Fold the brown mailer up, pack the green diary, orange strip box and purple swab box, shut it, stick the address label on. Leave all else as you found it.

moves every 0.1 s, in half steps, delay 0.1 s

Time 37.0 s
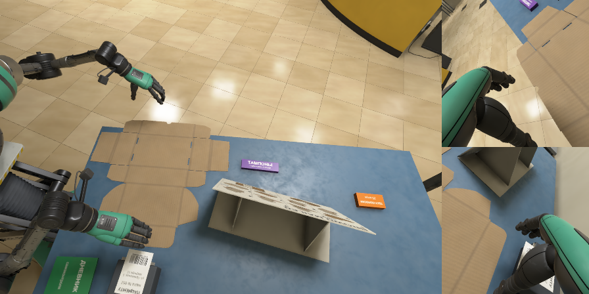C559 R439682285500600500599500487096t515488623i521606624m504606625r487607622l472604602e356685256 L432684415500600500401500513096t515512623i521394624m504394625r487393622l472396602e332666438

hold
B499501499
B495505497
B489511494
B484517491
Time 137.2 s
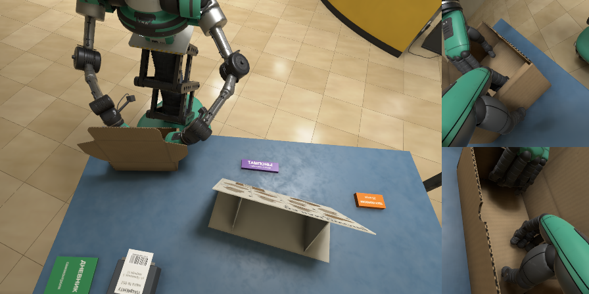C559 R422710369497600495576499435040t515519624i521573625m504575625r488575621l472577609e364673458 L465708370500600500597500478003t518462623i521442621m505445618r485449614l469415610e520660437

Ri501503501
R497518503
Lt497482493i500509496m500505497l503499500
Ri501504501 Lt499494498i500503499m500502499r501501500l501500500
L501494498t500501500i500499500m500499500r501499500l499500500
Rt500501500i500504501 L501492498i500499500l500498500
Ri500504501 L500488500500498500500t499501499i500498500m500498500r499498500l501500500
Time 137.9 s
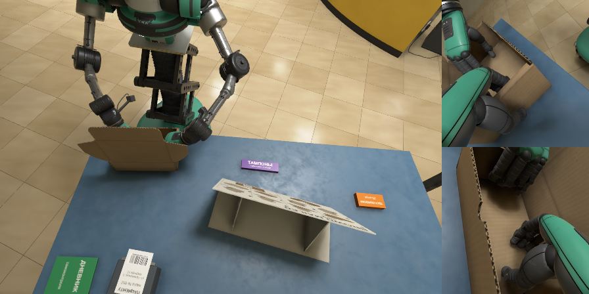C559 R422710369497600495576500435039t515519624i521573625m504575625r488575621l472577609e364673458 L465707370500600500597500478007t518464623i522440622m505444618r486448614l467415610e520660437

Ri500505501 L500482500500492500500t500502499i500498500m500498500r499497500l501499500
L501474498500486500500t499506500i500495501m500494502r498494502l501498500
L501464498500478500500t498511501i500492502m500491504r500491504l502498500e527488509
Rt500499500i501505501 L501454498502470501500i500493503m500491506r500491504l503499500
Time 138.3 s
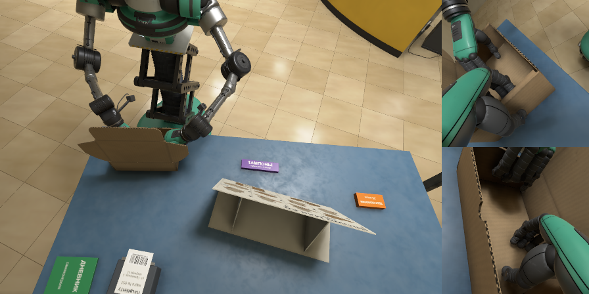C559 R422710369497600495576499435039t515520624i521573625m504575625r488575621l472577609e364673458 L465702370500600499599500485016t517468623i522436622m505439619r485443616l467412610e523659438

L501450498502464501500t498506501r501490504l503499499
L502452501500460500500m499497503r501492503l502501500
Ri501506501 L504462502500456500500m499498501l503502500
L505470504500452500500r501497501l502502500
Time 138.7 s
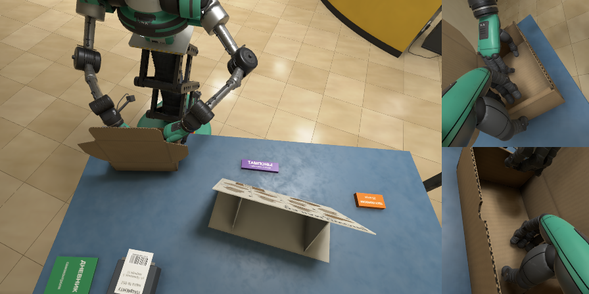C559 R422710369497600495576499435039t515520624i521573625m504575625r488575621l472577609e364673458 L465692370500600499599500513030t515476624i522430625m504431625r486432621l471415610e531656442

L507478505500448500500i499499500r501498501l501502499
L507486505500446500500m500499500l501504499
Rt499499501 L507492505501450503500l499501498
Ri501507501 L505496504499456502500l499501498
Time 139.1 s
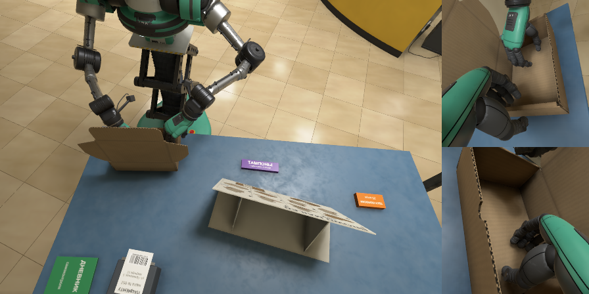C559 R422710369497600495576499435039t515520624i521573625m504575625r488575621l472577609e364673458 L466688371501600499587500549032t515476624i521430625m504430625r487429622l473421611e538653448

L504508502500470500500l499501499
Rt499498500 L502518501500486500500l500503499
L501516498502496501500l500504500
Ri500506501 Ll500504500
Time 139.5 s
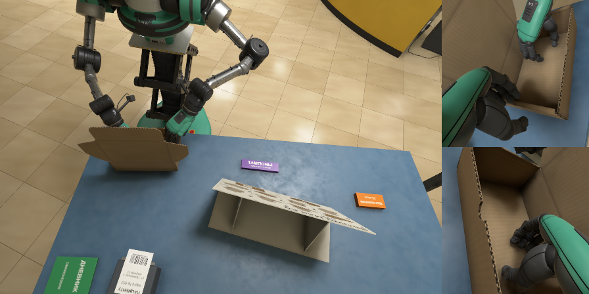C559 R422710369497600495576500435039t515520625i521574625m504575625r488575621l472577609e364673458 L467689372500600499577501564032t515476624i521429625m504430625r487429622l472424609e540653450

Rt499497500
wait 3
Ri501507501
Rt500497500 L500502496
hold
